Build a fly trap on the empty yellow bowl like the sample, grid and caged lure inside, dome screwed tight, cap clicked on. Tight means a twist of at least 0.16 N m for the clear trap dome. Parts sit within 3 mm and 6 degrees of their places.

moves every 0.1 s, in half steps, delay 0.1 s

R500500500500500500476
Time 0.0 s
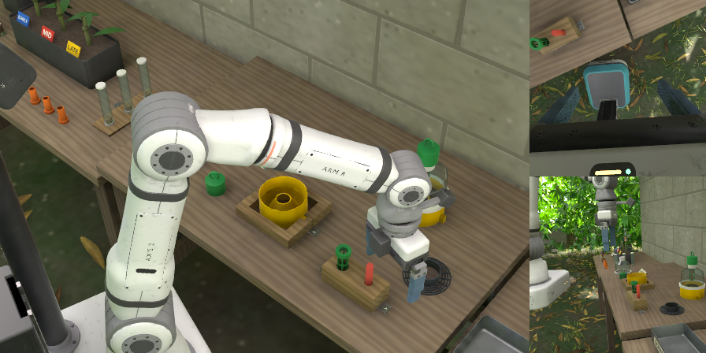C544 R547768460500600499548500412110e463671445

R504508510
R513522527
R526540548
R534558568
R540568579
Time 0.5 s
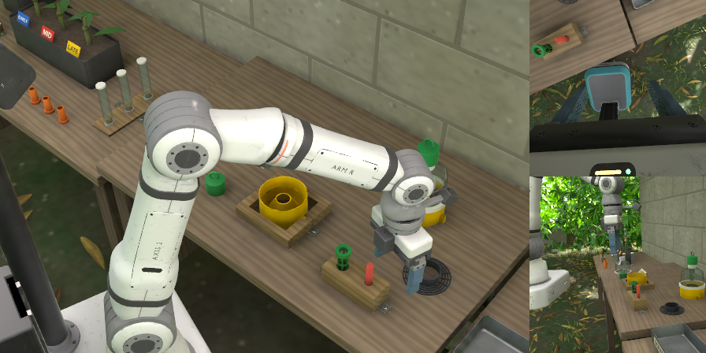C544 R550773466499600499548500412086e467672447

R543570585
R543570585
R543572585
R543572585
R544572586
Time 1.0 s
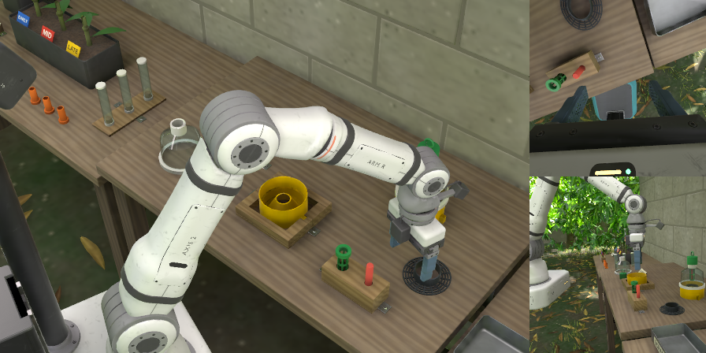C544 R561791487499600499548499412086e485681458

R543570585
R542570583
R539570580
R537570576
R536570569
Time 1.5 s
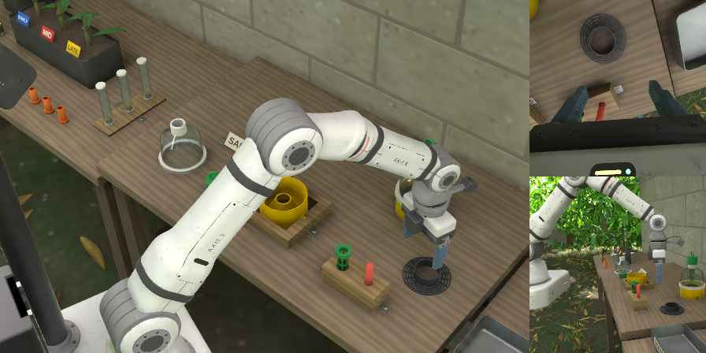C544 R571809508499600499548499413086e501696472

R533570563
R526564548
R516552532503500497500
R507532516
R501514504
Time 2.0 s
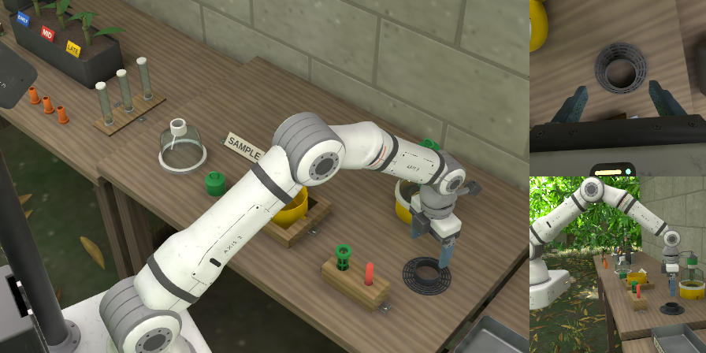C544 R578825520500600500548500413086e511712483

R500502500500500500500
hold
hold
R501520493
R503544489
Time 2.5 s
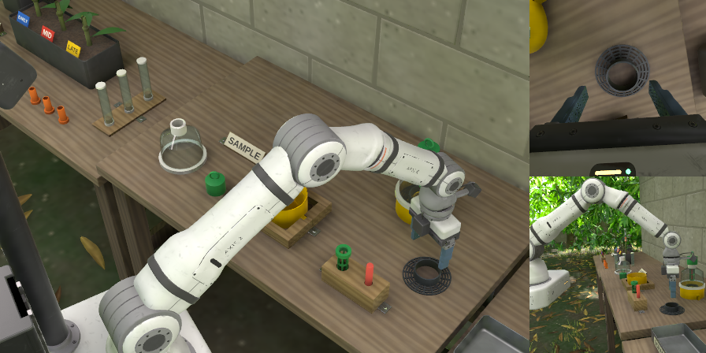C544 R578826521500600500548500413086e511713483

R501562487
R501562490
R499556493
R500544497500500500469
R500526500
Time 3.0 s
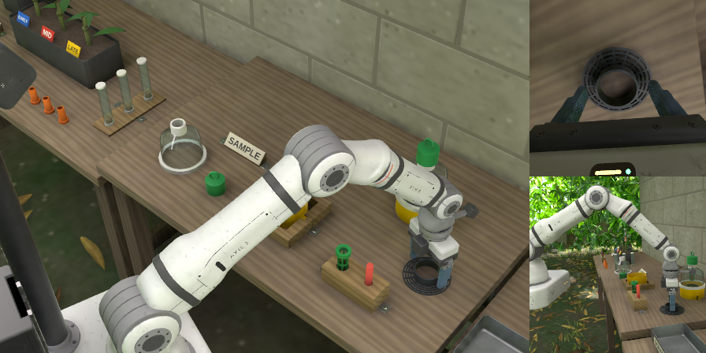C544 R578841518500600500548500413086e516720484

R500512500
hold
hold
hold
hold
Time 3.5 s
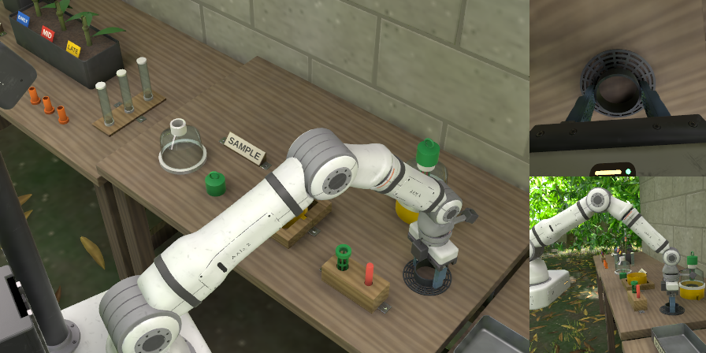C544 R578843518500600500548500413059e517722485

hold
R500498500500500500494
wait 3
R496476501
R489452506
R466432520
R444430534
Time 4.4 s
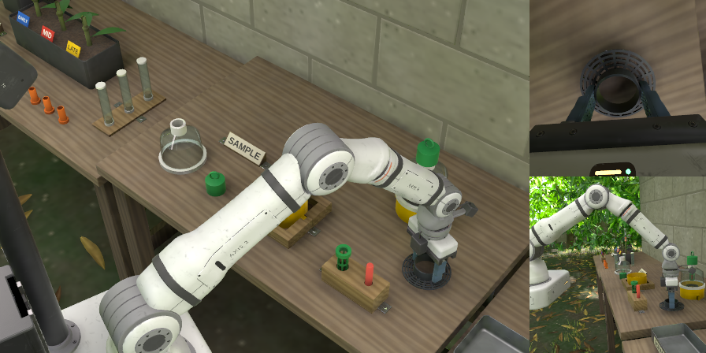C544 R577837519500600500548500412059e515719484

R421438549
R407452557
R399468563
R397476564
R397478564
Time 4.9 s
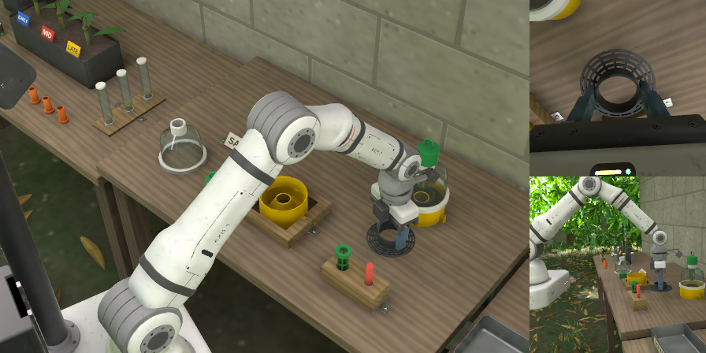C544 R556824532501600500548499413059e501705488

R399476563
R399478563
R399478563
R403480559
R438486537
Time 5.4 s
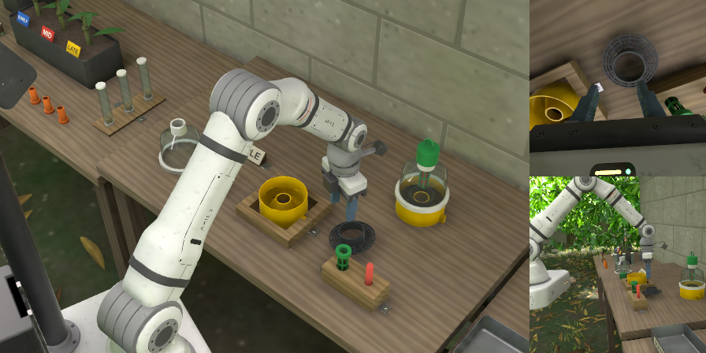C544 R530819548501600500548499413053e486698495

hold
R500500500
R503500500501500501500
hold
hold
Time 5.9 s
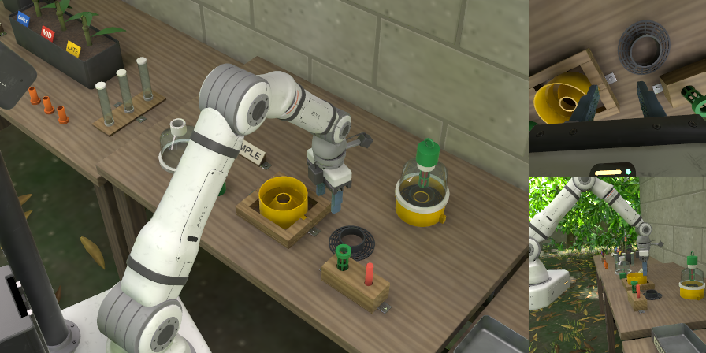C544 R525818552500600500548500413053e482697497

R517508489500500500533
R535518479
R556532466
R563542461
R552544467
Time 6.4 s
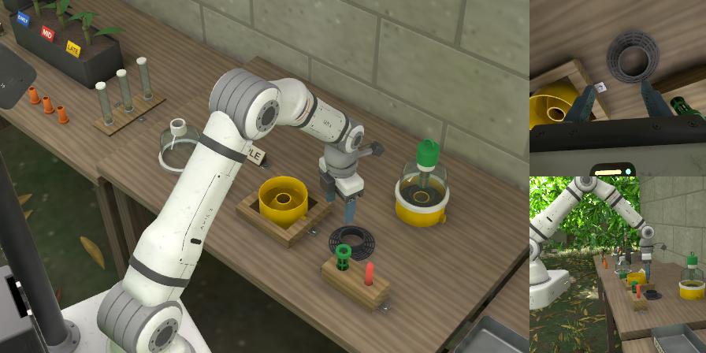C544 R533822547500600500548500413069e486699496

R531536480
R514522491
hold
hold
hold
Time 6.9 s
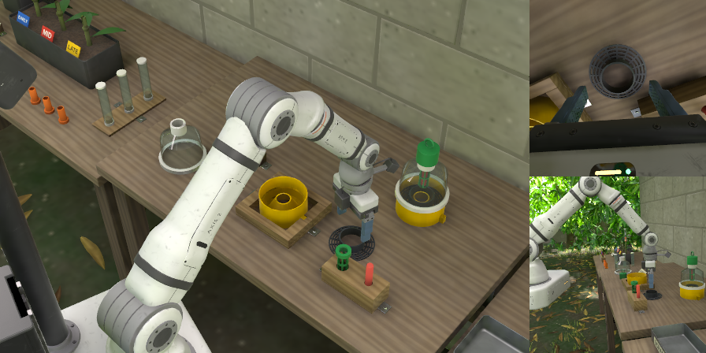C544 R539829543500600500548500413086e492704496

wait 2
R499518499
R497536500
R497550500
R499552501
R500546500
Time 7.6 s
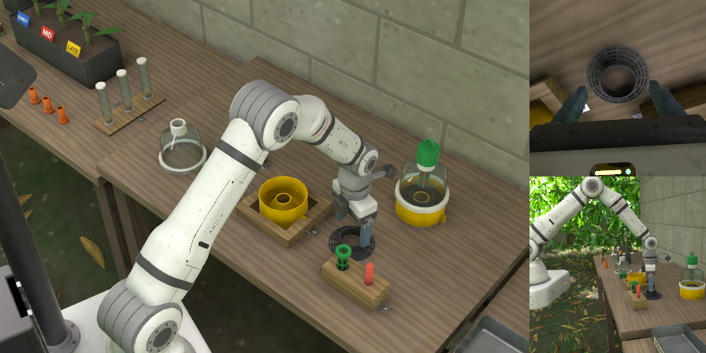C544 R538835543500600500548500413086e494707498

R500538500500500500469
R500522500
R499510499
hold
R500500500
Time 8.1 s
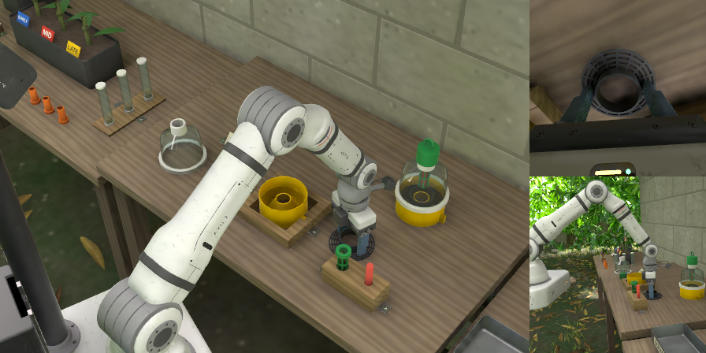C544 R538843543500600500548500413066e496712501

hold
hold
R500500500500500500494
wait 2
R499480499
R496456501
R482428510
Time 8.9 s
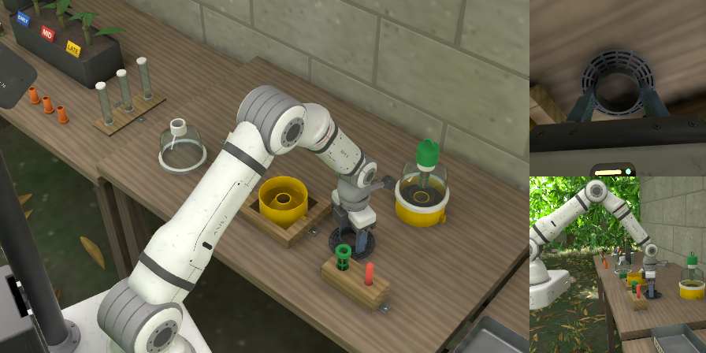C544 R538841543500600500548500413059e496711501

R465418521
R444418534
R428430544
R417448550
R413460554
